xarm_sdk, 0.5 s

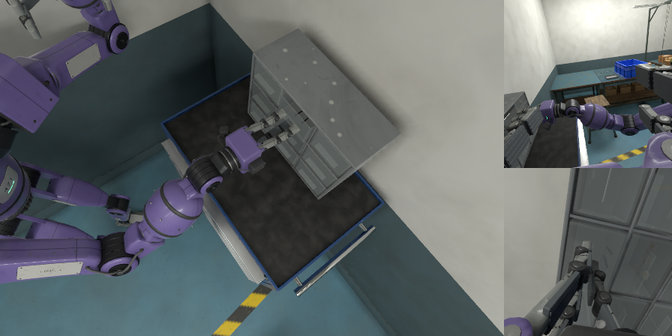R 757 259 45, 71 70 0, 0 0 -100, 3. L 305 281 270, 61 -79 -7, -78 -61 11, 128. Camera 685 -116 682, 0 35 -94, 99 15 6
right.set_servo_cartesian([756.6, 259.4, 45.2, -89.9, 0.0, -45.4])
right.set_gripper_position(17)
left.set_servo_cartesian([305.3, 280.9, 270.2, 123.1, -82.7, 4.7])
left.set_gripper_position(850)

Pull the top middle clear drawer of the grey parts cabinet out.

right.set_servo_cartesian([699.2, 201.3, 44.2, -89.9, 0.0, -45.4])
right.set_gripper_position(0)
left.set_servo_cartesian([305.0, 280.3, 270.5, 123.4, -82.7, 4.4])
